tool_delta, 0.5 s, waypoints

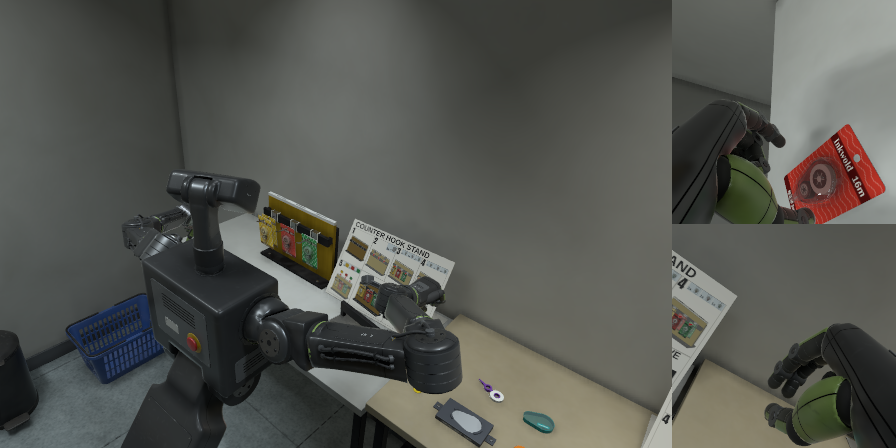R 287 771 998, 36 87 34, 63 -50 60, 11, tips 15 34 124, 24 60 126, 6 60 125, -10 40 66, -21 39 60. L -545 1001 1664, -33 94 12, -24 5 -97, 43, tips 15 -7 124, 15 -87 126, 6 -44 74, -10 -40 66, -21 -40 59. Base. Camera 1829, 2 47 88, 100 -5 0

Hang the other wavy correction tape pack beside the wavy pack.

R500500500500500500501t500501500i500500500m500500500r500500500l500500499 L494501515498491507501t500500500i500500500m500500500r500500500l500500499 B500500500
